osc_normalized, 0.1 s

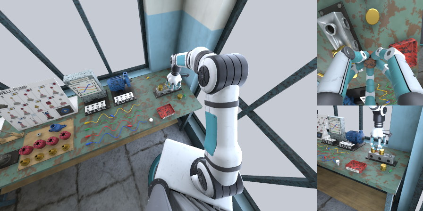R 596 279 146, 0 0 -100, -86 51 0, 19, tips 0 -17 145, 16 -5 144, 10 14 145, -11 15 145, -17 -6 145. Base. Head 18 58. Camera 8 210 811, 50 16 -85, 31 -95 0

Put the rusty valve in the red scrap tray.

[-0.168, 0.003, -0.014, -0.002, 0.001, 0.031, 0.76, 0.000, 0.000, 0.000, 0.000, 0.000, 0.000, 0.000, 0.000, 0.000, 0.000, 0.000, 0.000, 0.000, 0.000, 0.000, 0.000, 0.000, 0.000, 0.000, 0.000]
